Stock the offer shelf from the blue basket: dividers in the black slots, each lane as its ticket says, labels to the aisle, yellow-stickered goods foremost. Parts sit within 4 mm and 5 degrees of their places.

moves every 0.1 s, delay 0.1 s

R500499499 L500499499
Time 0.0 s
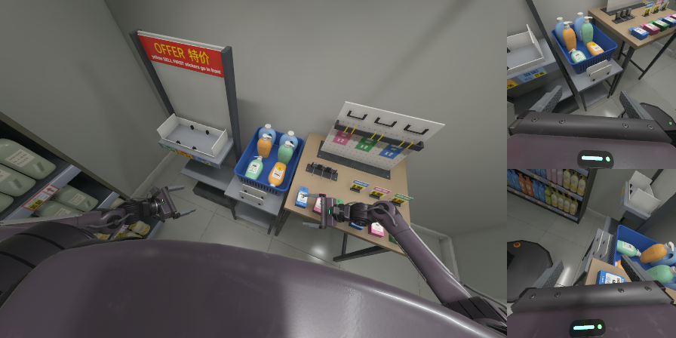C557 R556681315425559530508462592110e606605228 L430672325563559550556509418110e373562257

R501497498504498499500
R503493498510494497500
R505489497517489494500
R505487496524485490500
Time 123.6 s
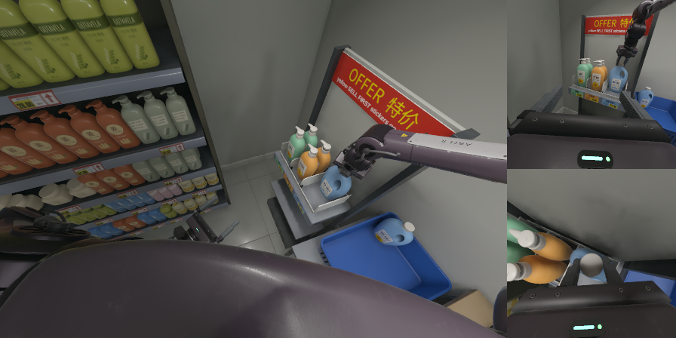C557 R597648344533587536574500433041e614544271 L477645303573500568568500427110e384586267

hold
hold
R500502499500500500518
hold
hold
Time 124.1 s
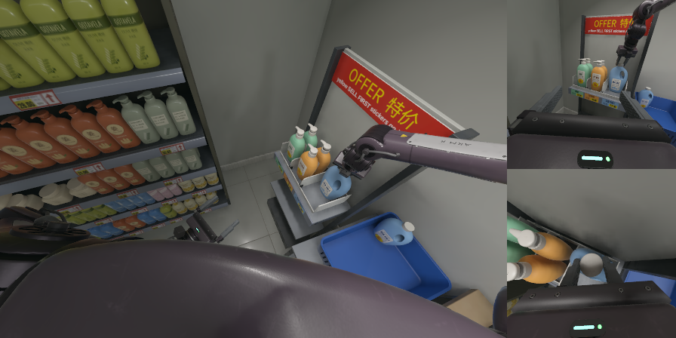C557 R597648345533587536574500433041e615545272 L477645303573500568568500427110e384586268

hold
hold
hold
R500498497
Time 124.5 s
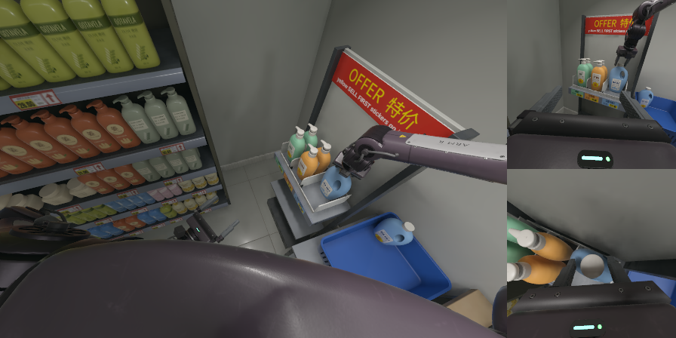C557 R597648345533587536574500433059e614545272 L477645303573500568568500427110e384586267

R498492496
R496486495
R495480493
R494475491e502487496
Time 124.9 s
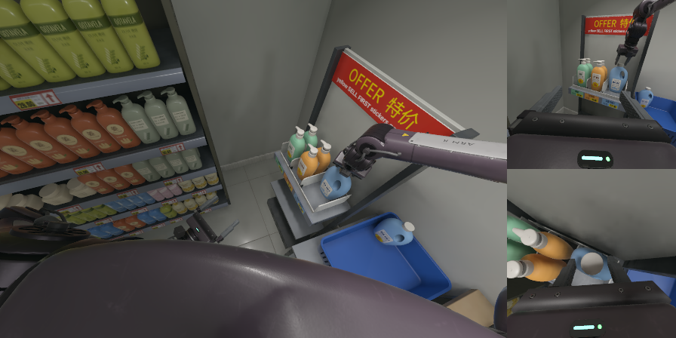C557 R596644343533587536574500433059e616543270 L477645303573500568568500427110e384586268

R494475492
R494480493
R497489495
hold
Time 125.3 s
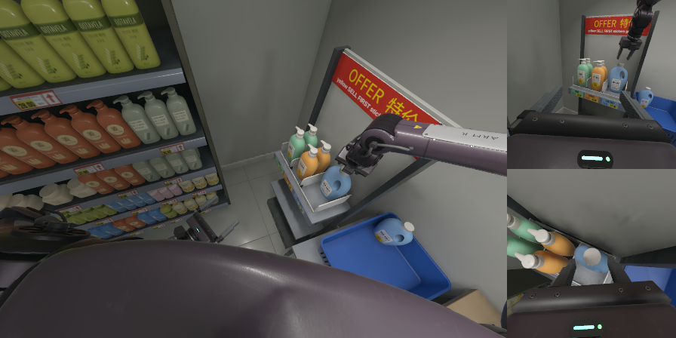C557 R593635341533587537574500433059e617539268 L477645303573500568568500427110e384586268

hold
hold
hold
hold
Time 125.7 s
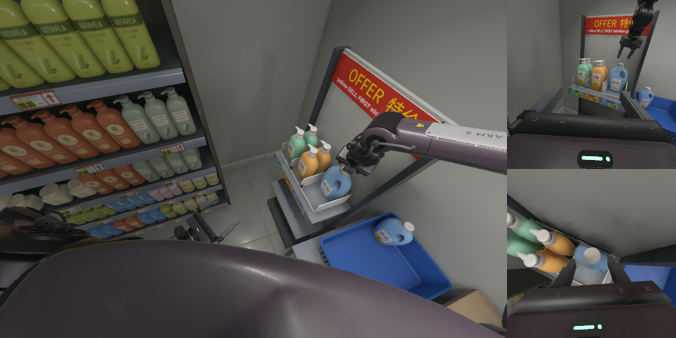C557 R594635340533587536574500433059e617539268 L477645303573500568568500427110e384586268

hold
R500500499
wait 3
R499492492500501500500
R498486482500502501500
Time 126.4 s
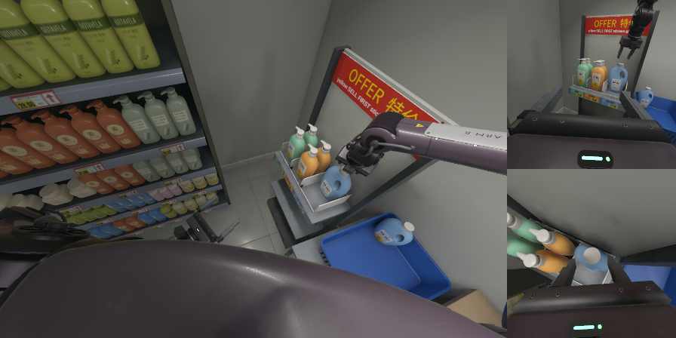C557 R593633338533587536574500432059e617538267 L477645303573500568568500427110e384586267

R499486468499503501500
R501490455498503501500
R505498445498503502500e518500467
R510507441498503502500e520506459
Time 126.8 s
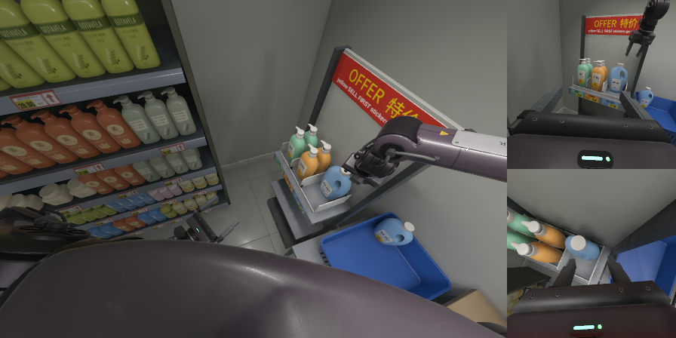C557 R594630321533589533571500430059e624537256 L477645303573500568568500427110e384586268

R517515443498503502500e519513453
R523522448498502502500e518522441
R531527458498502502500e513530433
R540529466498503502500
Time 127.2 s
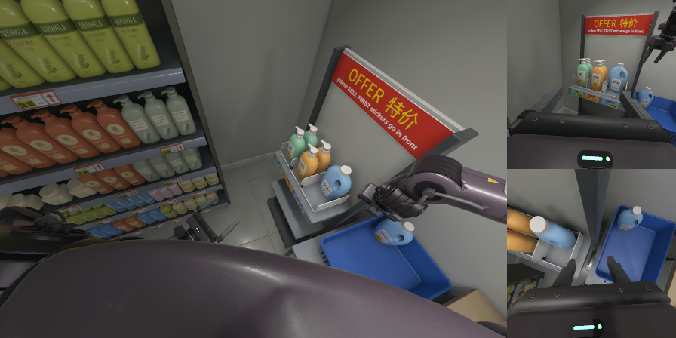C557 R604640299531591529568500427059e631547230 L477645304573500568568500427110e384586268

R547530476498502501500
R550530485499501501500
R552529492499501501500
R553527498499501501500
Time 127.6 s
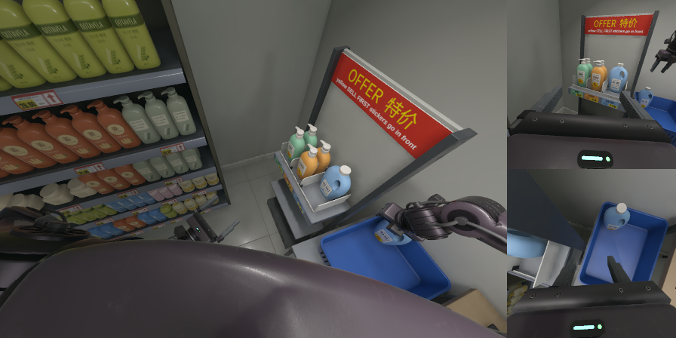C557 R626653292530592526566500425059e630551213 L477645304573500568568500427110e384586269

R553526502
R552527503500501501500
R552527504500501501500
R552526506499501501500
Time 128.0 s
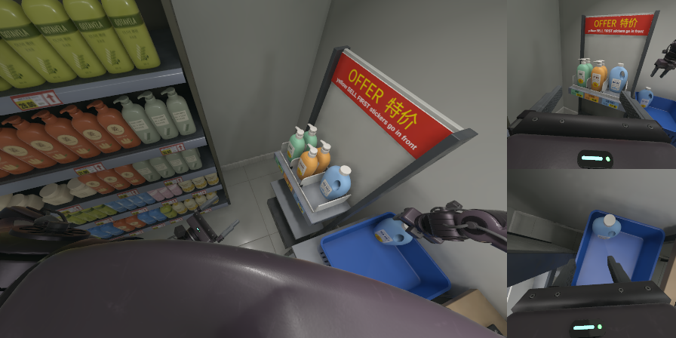C557 R653668293528593524565500424059e630552218 L477645304573500568568500427110e384586268

R551525508e500511533
R548525508500501501500e498517533
R539523507500501501500
R530520506499501501500
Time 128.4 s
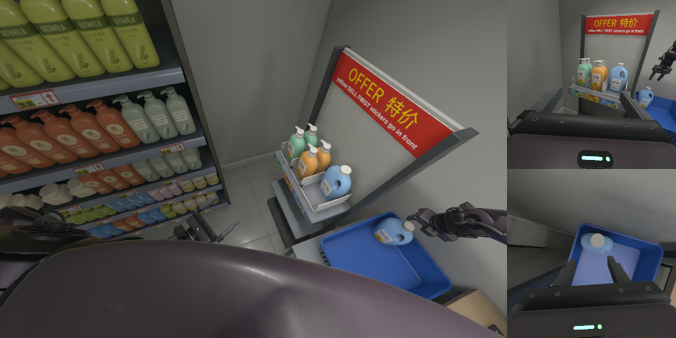C557 R671677296527593523564500423059e630557233 L477645304573500568568500427110e383586268

R518515504
R508509501500501500500
R503504500
R501501499
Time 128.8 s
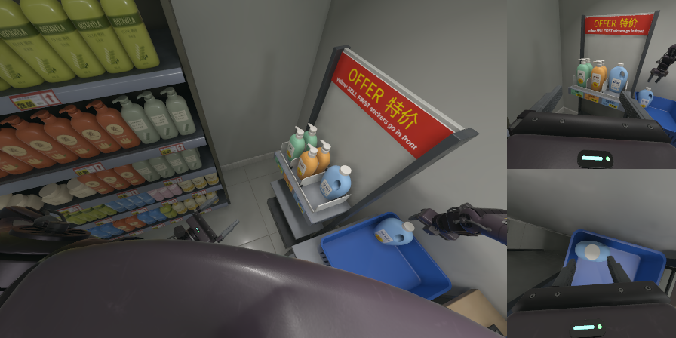C557 R677683297526594522563500423059e628562239 L477645303573500568568500427110e384586268

hold
hold
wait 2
R498499500
R498498500
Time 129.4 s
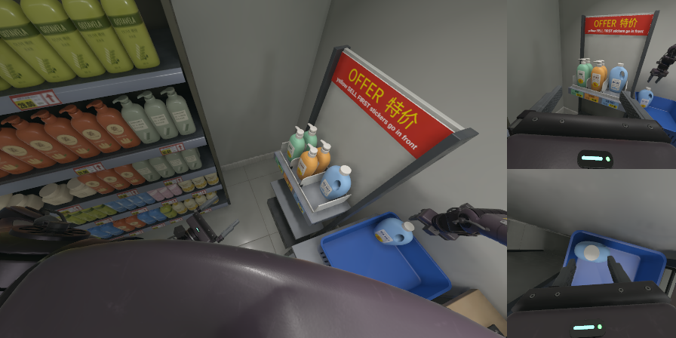C557 R678683297526594522563500423059e628562240 L477645303573500568568500427110e384586268

R498498500
hold
hold
R500508501
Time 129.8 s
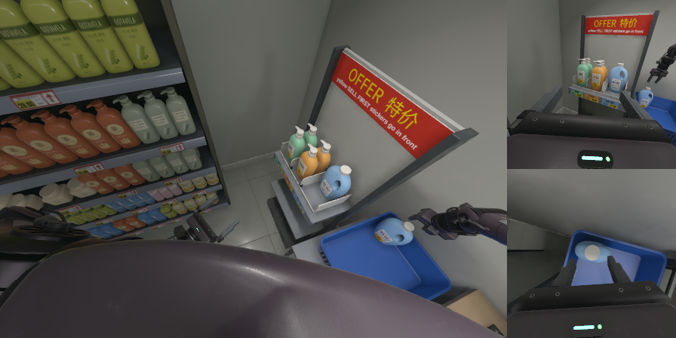C557 R677683298527594522563500423059e628562240 L477645304573500568568500427110e384586268

R502518502
R504523503
R505524503499500500500
R503522503
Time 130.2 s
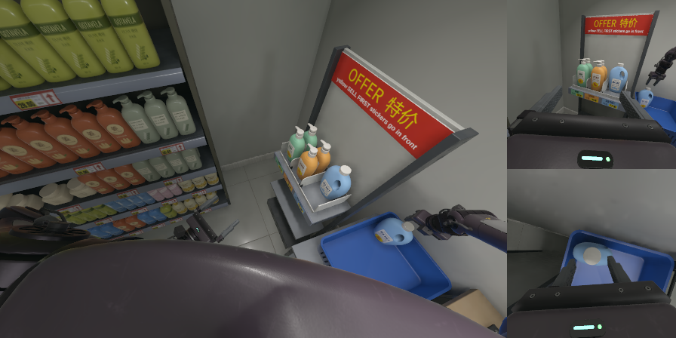C557 R679693299526594521563500423059e623572247 L477645304573500568568500427110e384586268

R502519503
R502517501
R502513501
R501506501
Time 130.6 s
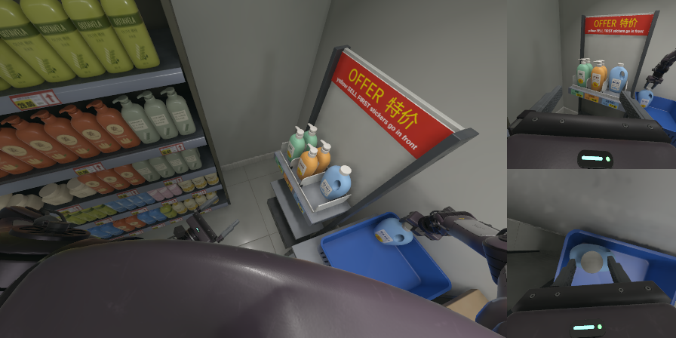C557 R681701300526594521563500423059e616584253 L477645303573500568568500427110e384586268

R499501500
hold
R499498499501500500460
R499498499501500500460
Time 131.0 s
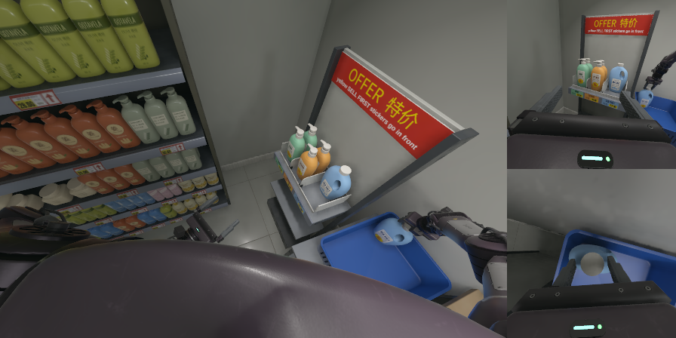C557 R681702300526594522563500423059e615585253 L477645303573500568568500427110e384586268

R499498498500500499460
hold
R499498499500500500460
R499498500500500500490
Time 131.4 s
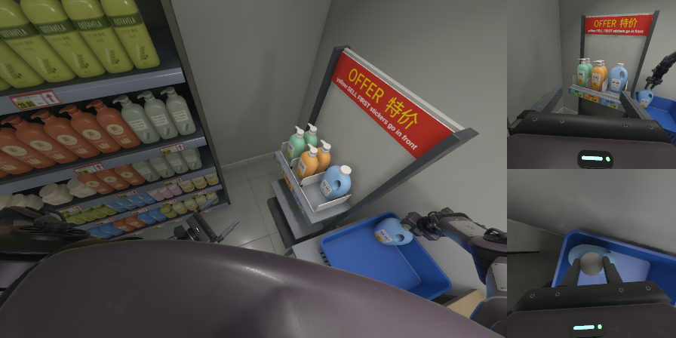C557 R681702300527594522563500423041e615584253 L477645303573500568568500427110e384586268

R499498500500500500490
R499498500500500500490
hold
hold
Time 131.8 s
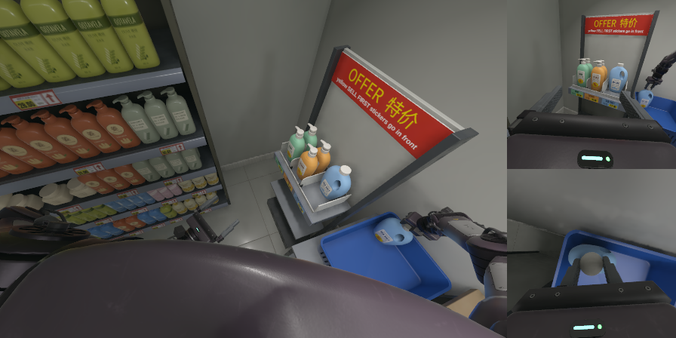C557 R681702300527594521563500423041e615585253 L477645303573500568568500427110e384586268

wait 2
R498488499
R496477498
R493462496
R485449493
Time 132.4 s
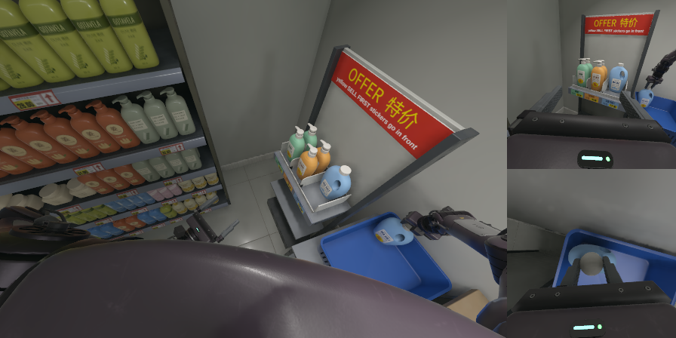C557 R679697299526594520563499423041e622573247 L477645303573500568568500427110e383586267

R474446491
R466450490
R460457489
R458461489
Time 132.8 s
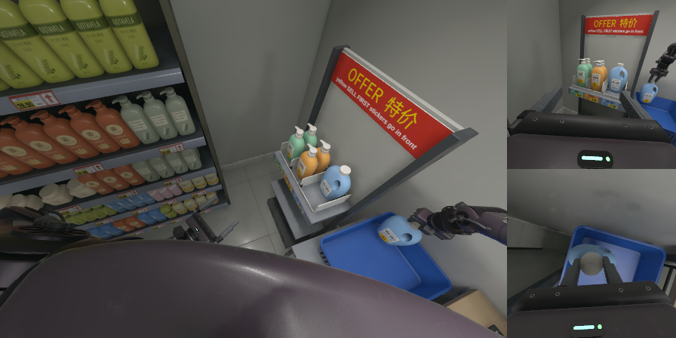C557 R665675295527594520563499423041e630556229 L477645303573500568568500427110e383586268

R455465490
R453468490
R450470490
R449472491501501500500
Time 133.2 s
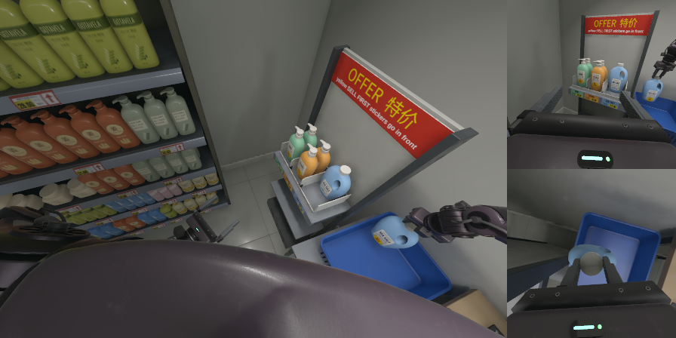C557 R648664290527594520563499423041e629551215 L477645303573500568568500427110e383586268

R449473492
R448474494
R448475496
R447475498501501501500
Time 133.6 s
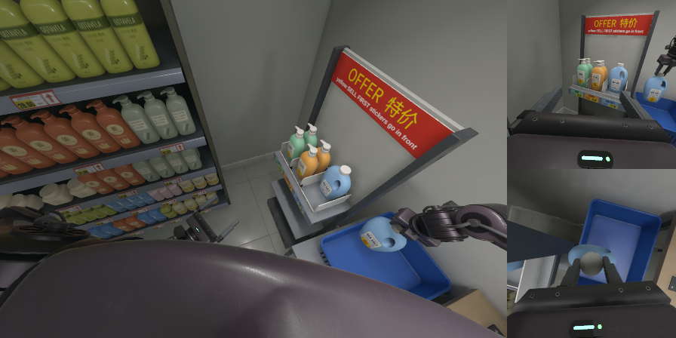C557 R626654287527594520563498422041e629550212 L477645304573500568568500427110e383586268

R447475501
R446475504
R446475506501501500500e502500547
R447475509e498498558
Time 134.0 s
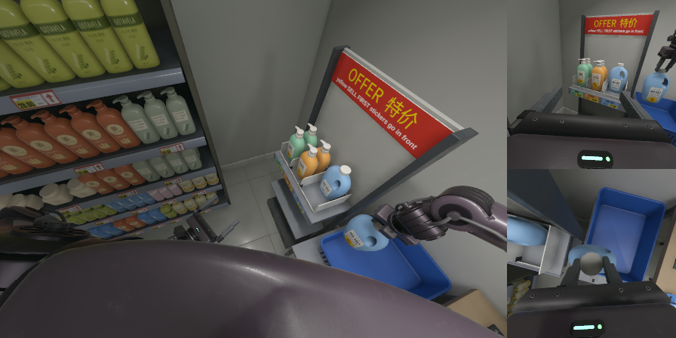C557 R603644288527594519562499421041e630551226 L477645304573500568568500427110e383586268

R449474512e491492566
R448475514501501501500e483480574
R451474518e471466574
R453473520501501500500e461459568
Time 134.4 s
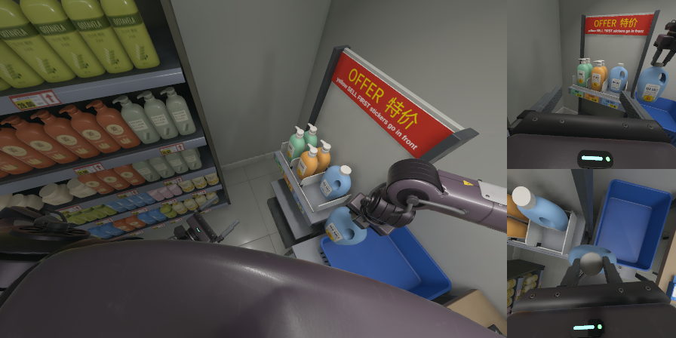C557 R582635294527594519560499420041e623543257 L477645303573500568568500427110e384586268

R456472523501502499500e456456557
R459472528e452454544
R466472532501501500500e455454528
R474471535501502500500e459456516
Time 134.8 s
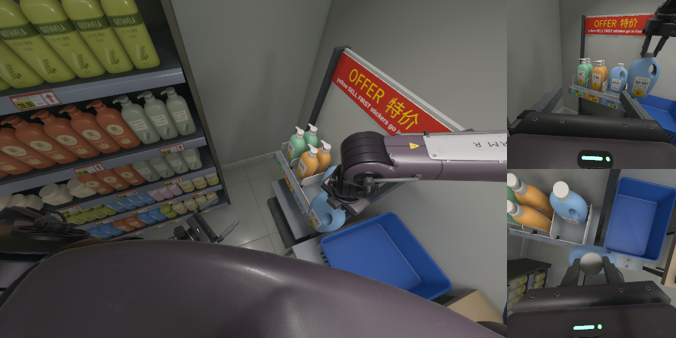C557 R562624307528594518558498419041e604523276 L478645303573500568568500427110e384586267

R486475537e466463507
R498480539502501500500e479477502
R513492538502502500500e492496503
R523506535e501508504
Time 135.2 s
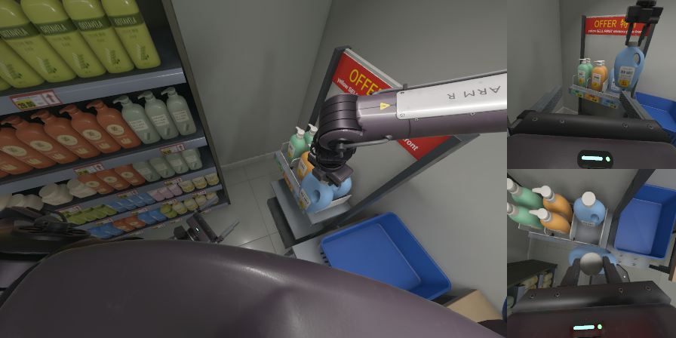C557 R561617325528594518556499417041e595514279 L478645303573500568568499427110e385586267

R527522527501501500500e505522508
R526532520e510531509
R521533511e510533508
R515528505e509531505
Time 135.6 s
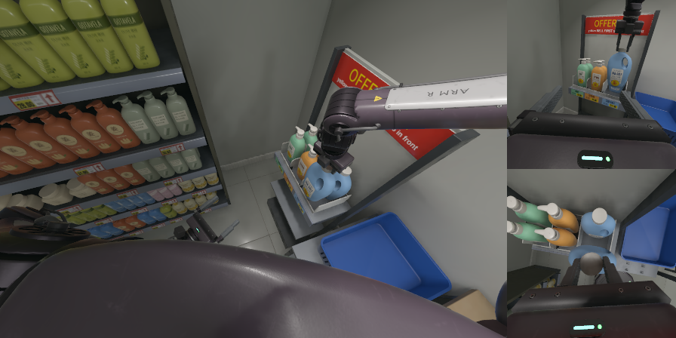C557 R570629335529594518555499417041e598526282 L477645303573500568568500427110e384586267

R509519500e506523503
R505511498500501500500e504516502
R501503498e501509502
R500499499e500504501
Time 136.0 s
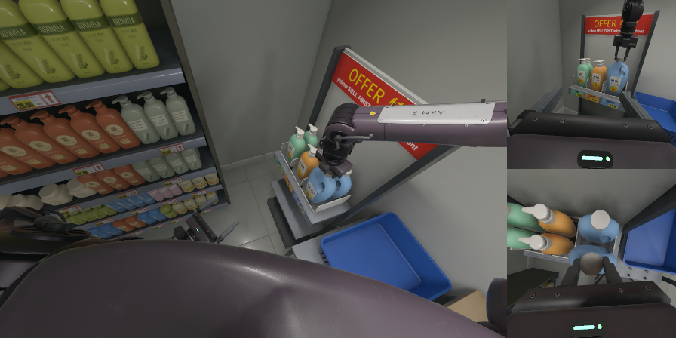C557 R574639336529594517554499416041e600533283 L477645303573500568568500427110e384586267

Re499501501
hold
hold
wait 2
R500495497
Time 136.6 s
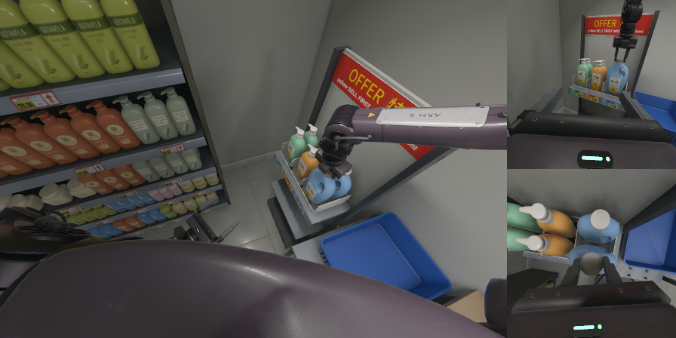C557 R574639336529594517554499416041e601534283 L477645303573500568568500427110e384586267

hold
R500496497
hold
hold
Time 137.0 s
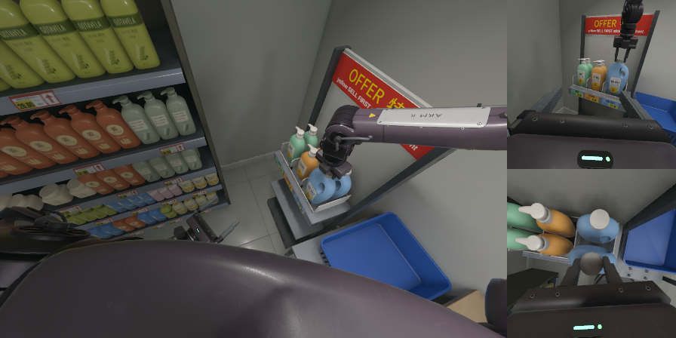C557 R575640336529594517555499416041e601534282 L477645303573500568568500427110e384586267

hold
R503501499502500499500
R505508500503500499500
R505510499
R503508499
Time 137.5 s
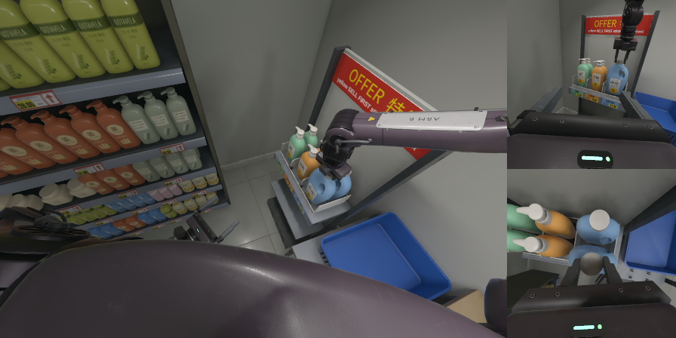C557 R576643336529594519554500416041e602536283 L477645303573500568568500427110e384586267

R501506499e502514501
R499505498e502515501
R499502498e500507501
R499499498e499502501
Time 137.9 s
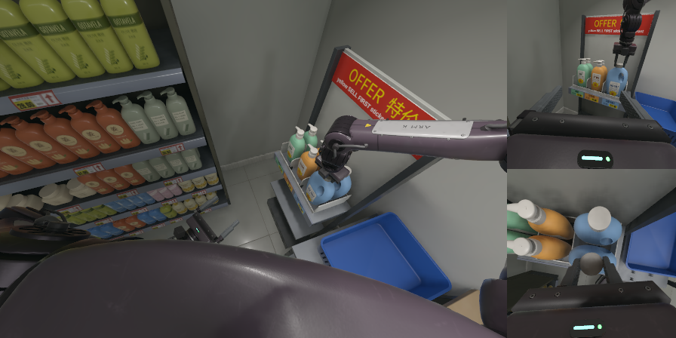C557 R577648336530594519554500416041e602541283 L477645303573500568568500427110e384586267

Re499501501
hold
hold
hold
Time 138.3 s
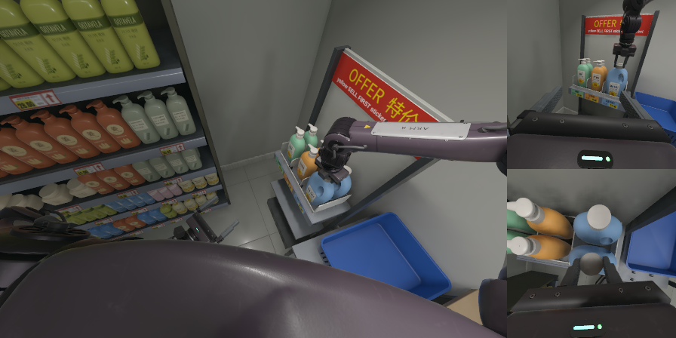C557 R577648336530594519554500416041e602541283 L477645303573500568568500427110e384586267

R500501499501500500519
hold
hold
hold
hold
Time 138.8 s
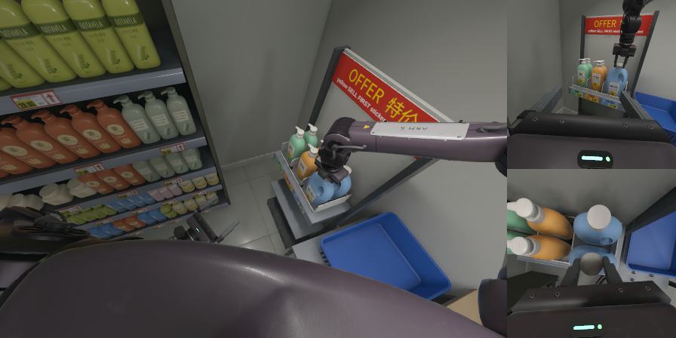C557 R577648337530593520554500416051e602541284 L478645303573500568568500427110e384586268

hold
R500494497
R497484495
R493475494
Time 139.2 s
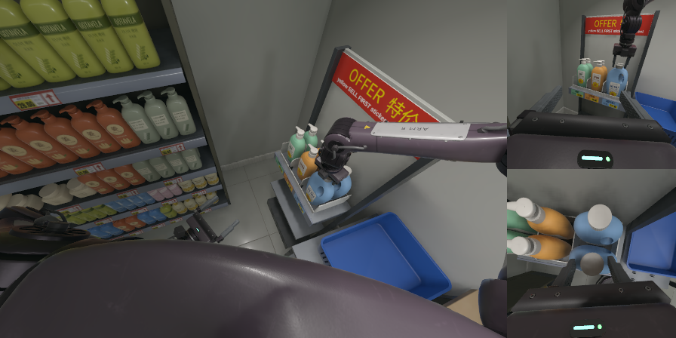C557 R577646336530593520554501416060e603540282 L477645303573500568568500427110e384586267

R490468492e498481498
R481467490
R469473487
R460479484e475481513
